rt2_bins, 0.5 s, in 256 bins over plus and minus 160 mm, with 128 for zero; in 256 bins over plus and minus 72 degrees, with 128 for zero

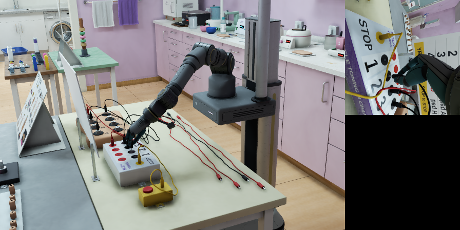R 608 312 860, 23 -44 -87, 93 35 7, 2, tips 14 29 105, 13 48 107, 5 37 55. Base. Camera 937 1651 1456, -33 -88 -34, -93 36 -4

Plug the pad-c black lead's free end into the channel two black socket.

0 130 127 123 128 128 128 255 128 128 128 128 128 128 128 128 128 128 128 128
